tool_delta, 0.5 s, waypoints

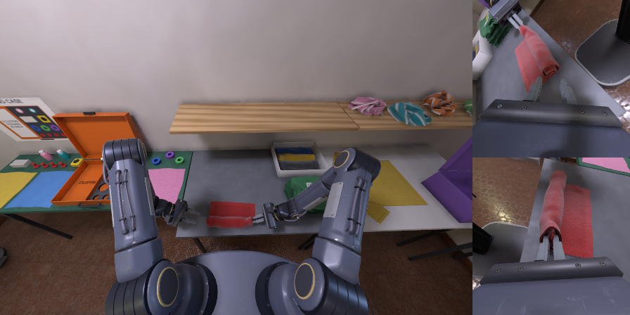R 90 811 298, -77 64 0, -17 -20 97, 7. L -201 777 299, 77 64 -1, -48 57 -66, 37. Base. Head 0 48. Camera 844, 0 74 67, 100 0 0

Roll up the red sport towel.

R500500500500500500497 L504496493499501615514 B500500500 E501500
